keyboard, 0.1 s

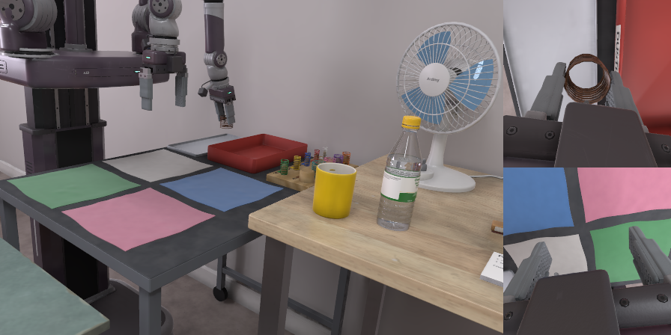R -201 176 1043, 0 100 0, -62 0 -78, 94. L -72 306 1561, 21 96 18, 63 1 -78, 49. Base. Camera 421, 2 30 95, 100 -7 0

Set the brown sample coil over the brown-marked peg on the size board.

L> d21 s8 e3 x3
